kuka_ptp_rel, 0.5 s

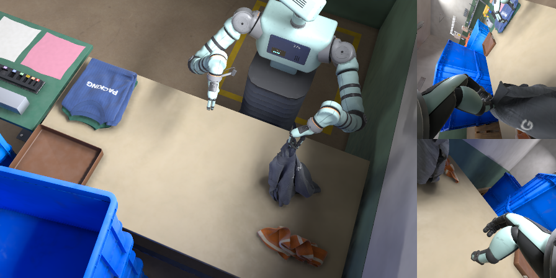R joints 36 34 -3 132 106 -156 97, 429 -220 1082, 0 0 -100, 99 15 0, 44, tips 13 11 105, 17 68 105, 3 68 105. L joints 66 42 -14 95 106 -118 14, 554 179 1201, 31 15 -94, -44 90 -1, 0, tips 12 -33 104, 18 -38 104, 7 -41 105. Torso joints 304. Base. Camera 1418 100 2671, -45 -15 -88, -39 92 5

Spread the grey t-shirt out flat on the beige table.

; hold
